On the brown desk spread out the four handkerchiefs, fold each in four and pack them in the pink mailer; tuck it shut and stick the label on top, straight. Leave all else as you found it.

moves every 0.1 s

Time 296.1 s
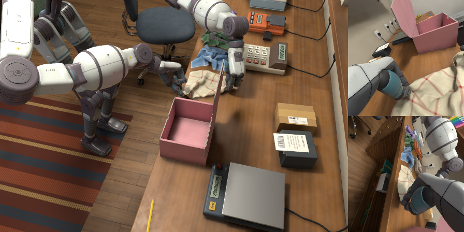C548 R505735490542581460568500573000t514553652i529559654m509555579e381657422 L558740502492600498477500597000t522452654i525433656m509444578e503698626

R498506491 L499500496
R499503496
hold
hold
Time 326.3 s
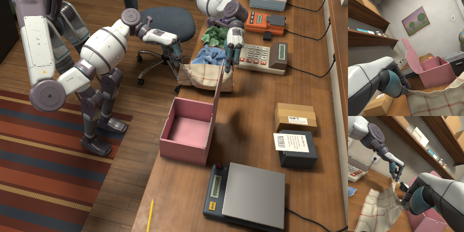C548 R504710509545585471571447455000t514554651i529559654m509555579e383704453 L553711496489584447496553585000t511447652i528443653m509444579e507691646

R500510493501500500500 L500509495e500501497
R500513493501501500500 L501513496
R502516499499502499500 L504516501499500500500
R505518507497504499500e507511513 L507518507497501500500
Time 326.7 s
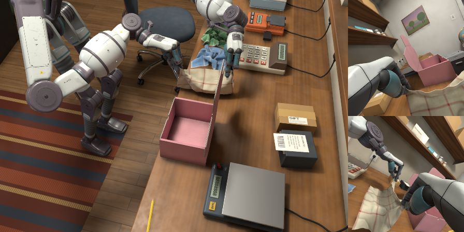C548 R504715507545585470570447453000t514554651i529559654m509555579e381704453 L554716495489584446496553584000t511447652i528443653m509444579e507693644

R508516514495505499500 L509516513496502500500
R509511518495505499500 L509512517496502500500
R508509521495505499500 L508509520496502500500
R507509522495504498500 L507508521496502500500
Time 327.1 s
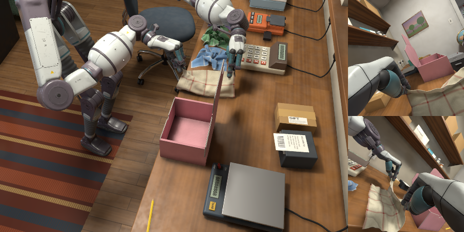C548 R507720513543582462566443452000t514554651i529559654m509555579e388711463 L557721502487580442498558581000t511447652i528443653m509444579e502697646

R506510520495504498500e517513524 L506511520497502500500
R506513518495505499500e516511522 L506513518497502500500
R506516516496505499500e513510522 L505517516497503500500
R505519515496504499500 L505519514496502500500
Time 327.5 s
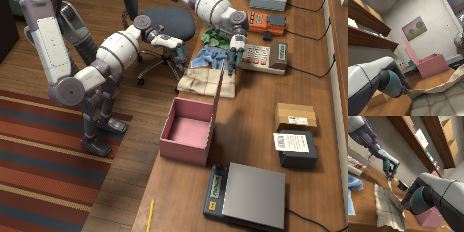C548 R510725521542578453562438452000t514554651i529559654m509555579e394716473 L560727509486577438501562578000t511447652i528443653m509444579e499700648

R503520512496504499500 L504520512497502500500
R502520511496504499500 L504520511497502500500
R502518508497503499500 L503518508
R502517506497503499500e504505510 L502518506498501500500
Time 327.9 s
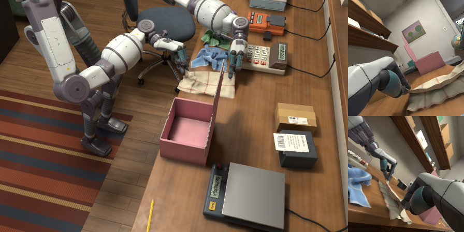C548 R511734525540575447558435452000t514554651i529559654m509555579e396720481 L561735514484574435503566575000t511447652i528444653m509444579e495704646

R502513503 L502512503
R501508502 L501508502
L500503501
hold
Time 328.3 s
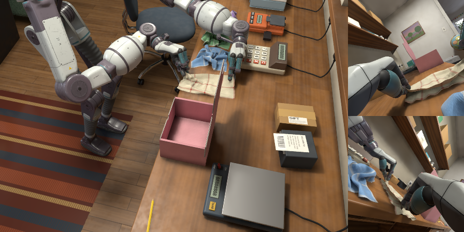C548 R512737526540574445557433452000t514554651i529559654m509555579e397721482 L562739515484574434503567574000t511447652i528444653m509444579e494705645

R500500500
hold
hold
R499501500500500497500 L500500500500501500500
R497502501501498494500 L500501500e503497500
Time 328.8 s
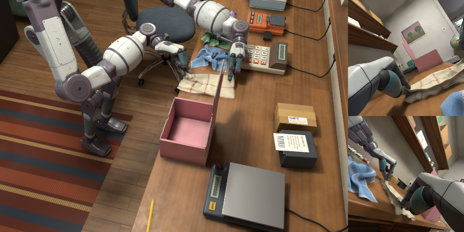C548 R512737526541573445556433452000t514554651i529559654m509555579e397721482 L562739515483574435504567574000t511447652i528444653m509444579e494705645

R495503502502497490500 L501502500
R495504502503496488500 L501502501
R494505503503495487500 L500503501
R494505502503495486500 L501503501
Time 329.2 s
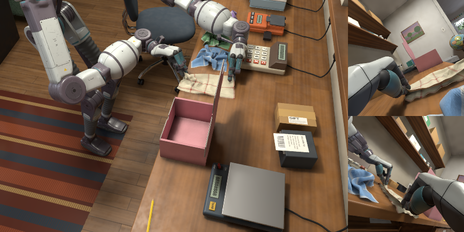C548 R510739527555567450548426453000t514554651i529559653m509555579e391721480 L562740515483574435504567574000t511447652i528444653m509444579e495705645

R496503502502496488500e492498493 L501502500500501501500
R497503501501497492500e496498494 L501502500
R499502501501498496500
hold
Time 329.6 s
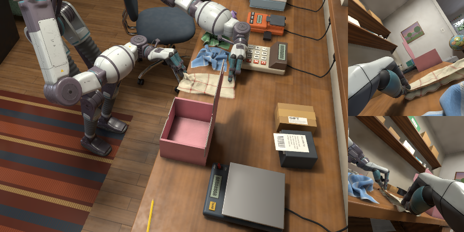C548 R509740528565560454540421453000t514554651i529559653m509555579e388720477 L562741515482574435504567574000t511447652i528444653m509444579e495705644

L499499500
hold
hold
hold
Rt509512496i499488495m500500501 L500499499t512482494i501510495m500500501
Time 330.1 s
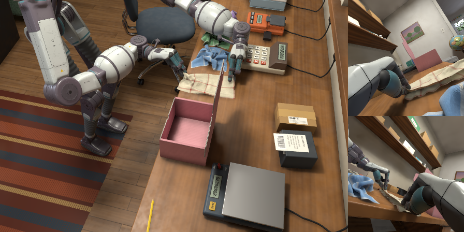C548 R509740528565560454540421453000t514554651i529559653m509555579e388720477 L562740515482574435504567574000t511447652i528444653m509444579e495705644

Rt508500499i498500499m500499506 L500498498t511495498i499498499m500500502
Rt509487502i497516502m500499511 L500498498t510510501i496480504m500501508
Rt509483502i496520501m500502509 L500499498t510516502i496476504m500501512
Rt511483503i496521501m500500508 L500498498t512519503i495477502m500501510
